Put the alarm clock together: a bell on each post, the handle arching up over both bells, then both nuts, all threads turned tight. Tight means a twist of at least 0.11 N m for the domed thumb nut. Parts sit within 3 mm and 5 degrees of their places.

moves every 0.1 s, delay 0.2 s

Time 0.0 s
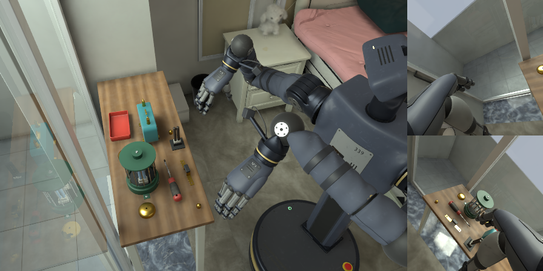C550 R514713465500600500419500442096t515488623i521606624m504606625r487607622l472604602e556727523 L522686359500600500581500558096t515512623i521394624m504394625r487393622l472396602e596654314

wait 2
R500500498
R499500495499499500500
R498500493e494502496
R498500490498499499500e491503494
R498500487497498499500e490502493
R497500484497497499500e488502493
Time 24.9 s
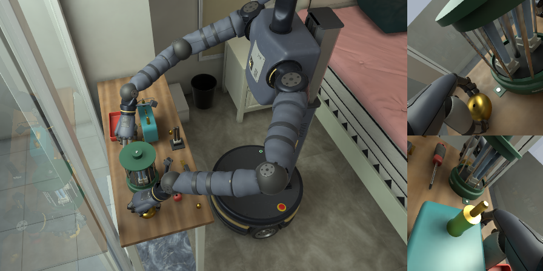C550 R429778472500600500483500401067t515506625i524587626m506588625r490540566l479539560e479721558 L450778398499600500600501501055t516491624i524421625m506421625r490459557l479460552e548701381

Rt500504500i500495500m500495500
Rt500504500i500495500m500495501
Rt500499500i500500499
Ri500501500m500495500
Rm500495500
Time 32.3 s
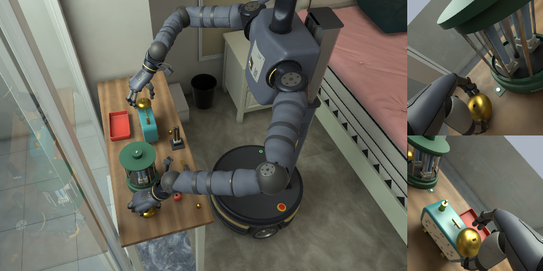C550 R440746506500600500419500441066t515506625i524587626m506587625r490541562l479540556e479706599 L451776398500600500600500501055t516491625i524422625m506421625r490457556l478459551e549701381

R496482546 L500449501500501500500
R496488549 L500448501
R496490549r500499501 L500449501e503484498
R495489548500501500500 L500449501t499490500e502484498
R495489548r500500501 L500449503e498485501
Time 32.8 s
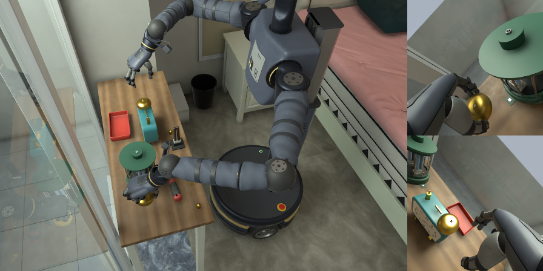C550 R439734525500600500419500441066t515506625i524588626m506587625r490541565l479540559e486700614 L451752398500600500600500501055t517491624i524422625m506421625r490457556l478459551e552694379

R496489549 L500453512
R496490549 L498459525
R496491543e524491523 L497471537
R496493532 L497485545
R498495520 L497496549e480494507
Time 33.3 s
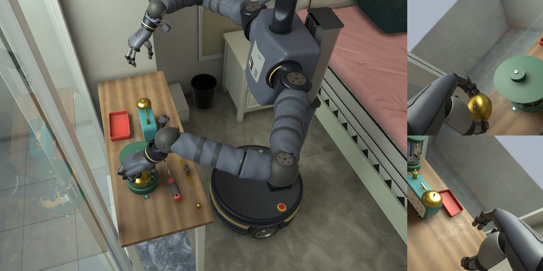C550 R437728551500600500419500442066t515506625i524588626m506587625r490540566l479540559e500697631 L450727404500600500600500501055t516491624i524422625m506421625r490457556l478459551e551687379

R499498508 L497501551e477493509
L498504551e475494511
L498504551
L497503552
L497503552
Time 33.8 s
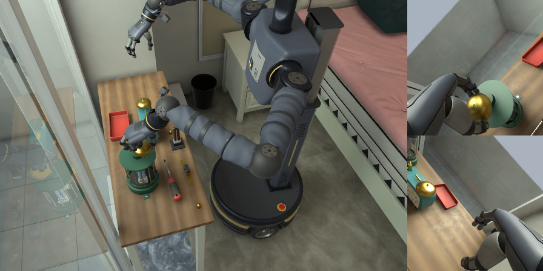C550 R436726561500600500419500442066t515506625i524588626m506587625r490540566l479540559e506694636 L449724430500600500600500501055t516491624i524422625m506421625r490457556l478459551e540684384

L497503551
L498504551e468496523
L498511547e471497523
L498523539
L499530527
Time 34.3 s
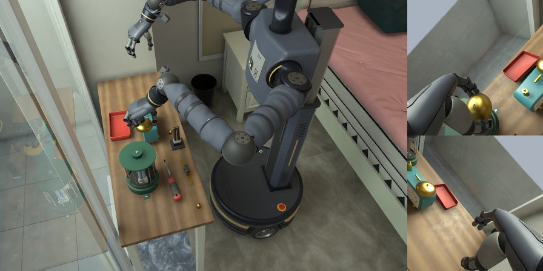C550 R436726561500600500419500442066t515506625i524588626m506587625r490540566l479540559e506694635 L448726458500600500600500501055t516491624i524422625m506421625r490457556l478459551e523682394

L499528512
L500520502
L501509500
hold
hold
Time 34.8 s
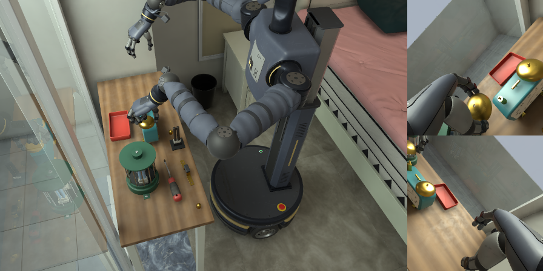C550 R436726561500600500419500442066t515506625i524588626m506587625r490540566l479540559e506694635 L447738470500600500600500501055t516491624i524422625m506421625r490457556l478459551e515687401

hold
L499501511
L498503522
L498505527
L498508525
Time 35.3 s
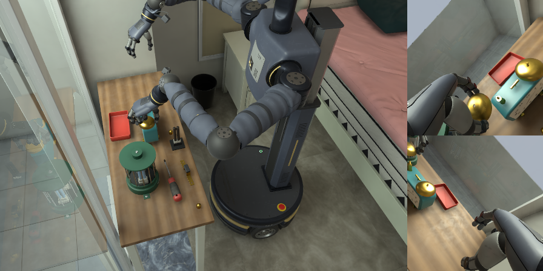C550 R436726561500600500419500442066t515506625i524588626m506587625r490540566l479540559e506694635 L447739471500600500600500501055t516491624i524422625m506421625r490457556l478459551e514688402

L499512515e491503511
L500514505
L500509500
hold
L500500500t499490499
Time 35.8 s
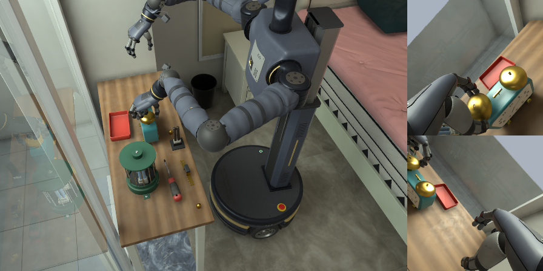C550 R436726561500600500419500442066t515506625i524588626m506587625r490540566l479540559e506694635 L447744481500600500600500501055t516491624i524422625m506421625r490457556l478459551e508690409

hold
hold
L501500500
L501501501
L501504501
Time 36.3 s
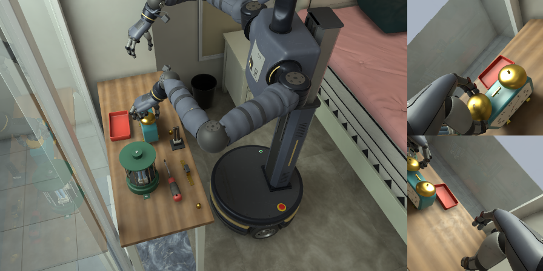C550 R436726561500600500419500442066t515506625i524588626m506587625r490540566l479540559e506694635 L447745481500600500600500501055t515491624i524422625m506421625r490457556l478459551e508690409

L501506501
L500504500
hold
hold
L501500500
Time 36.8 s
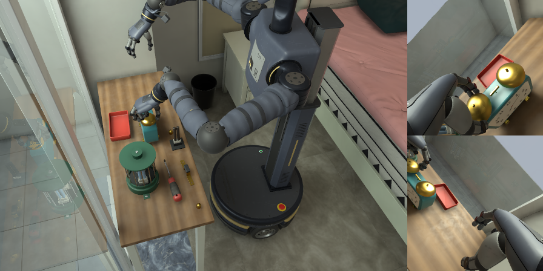C550 R436726561500600500419500442066t515506625i524588626m506587625r490540566l479540559e506694635 L447747482500600500600500501055t515491624i524422625m506421625r490457556l478459551e508691409

L501501500
L500504500
L500507500
L500506500t501490500i499505499
hold
hold
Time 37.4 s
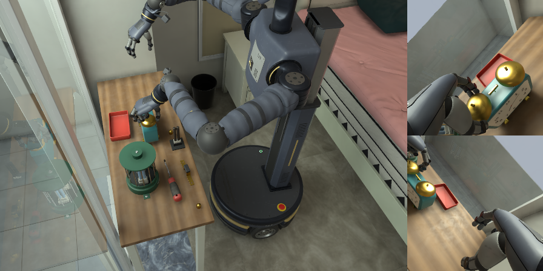C550 R436726561500600500419500442066t515506625i524588626m506587625r490540566l479540559e506694635 L447749482500600500600500501055t515491624i524422625m506421625r490457556l478459551e508692409

hold
Lt500495500i500502500m500502500
Lt499500500i500500501m500500501
Lt500502500i500498500m500498500
Lt500503500i500497500m500497500
Lt500504500i500496500m500496500
Li500493500m500494500r500501502l500501501
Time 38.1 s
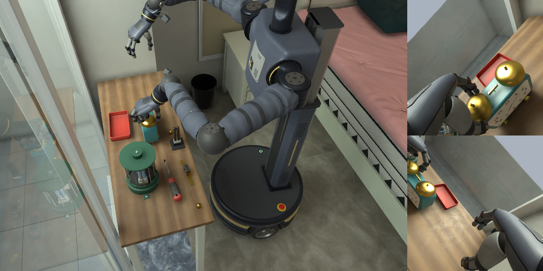C550 R436726561500600500419500442066t515506625i524588626m506587625r490540566l479540559e506694635 L447749482500600500600500501058t515493624i524421626m506420626r490457556l478459551e508693409

Lt501500500i500494500r500502506l501503503
Lt500498500r500501504l501502505
L500492500r500502504
L500479500500499500500r500501505
L503468497500497500500t500499500l500499503
